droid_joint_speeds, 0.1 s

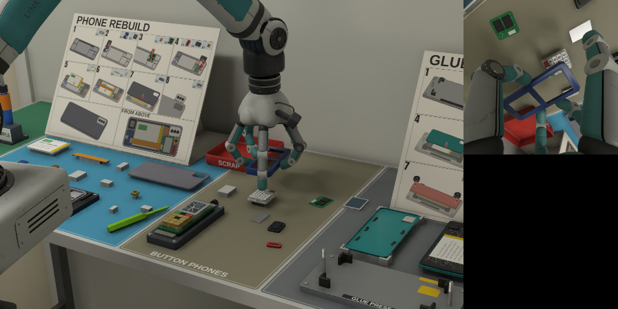R joints 27 42 91 0 48 -113, 583 -267 59, -1 0 -100, 7 100 0, 51, tips 0 -35 137, 93 -30 143, 18 27 134, -19 27 134, -93 -30 143. Torso joints 652. Base. Camera -682 -700 644, 86 34 -39, 35 -93 -4

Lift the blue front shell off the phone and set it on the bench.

[0.01, 0.58, -0.77, -0.01, 0.18, -0.11, 0.69, 0.000, -0.010, 0.012, 0.014, -0.003, -0.011, -0.002, 0.010, 0.002, 0.000, 0.000, 0.000, -0.013, -0.003, -0.010, 0.001, 0.000, 0.000, 0.00]
